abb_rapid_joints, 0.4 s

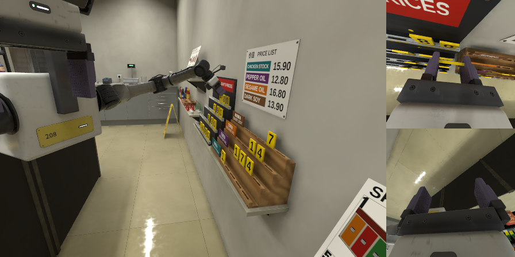R joints 141 41 -123 85 -54 97 -144, 520 -298 422, 0 0 -100, 0 -100 0, 94. L joints 124 83 -105 95 67 -78 43, 514 625 325, 57 36 -74, 53 -85 0, 45. Torso joints 255. Base. Camera 770 -436 454, -35 88 -31, 93 38 2
T_ROB_R: MoveAbsJ [140.7,41.0,-123.1,85.3,-54.5,97.3,-144.4], vmax, fine, tool0;
T_ROB_R: g_MoveTo 94.0;
T_ROB_L: MoveAbsJ [124.5,83.0,-105.3,95.0,67.0,-77.7,42.8], vmax, fine, tool0;
T_ROB_L: g_MoveTo 45.0;
Set_torso [254.5];
Set_base [0.0,0.0,0.0];

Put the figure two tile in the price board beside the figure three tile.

T_ROB_R: MoveAbsJ [140.7,41.0,-123.1,85.2,-54.5,97.4,-144.5], vmax, fine, tool0;
T_ROB_L: MoveAbsJ [124.5,82.9,-105.3,94.9,67.1,-77.5,42.8], vmax, fine, tool0;
T_ROB_L: g_MoveTo 35.4;
Set_base [-51.1,80.5,0.0];
